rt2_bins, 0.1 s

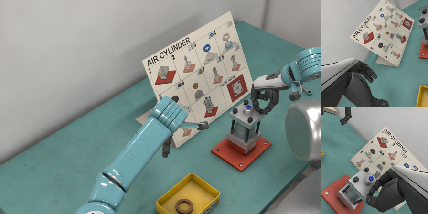R 494 -134 170, -1 0 -100, 94 34 -1, 1, tips 16 35 123, 17 58 126, 7 44 64. L 526 189 172, 0 0 -100, -96 28 0, 57, tips 15 -10 124, 21 -83 126, 4 -83 125. Base. Camera -159 616 1005, 64 -40 -66, -52 -85 0

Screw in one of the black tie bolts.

0 128 128 128 127 128 83 255 128 128 128 128 128 128 128 129 128 128 128 128 128 128 128 101 128 128 128 128 128 128 128 128 128 128 128 128
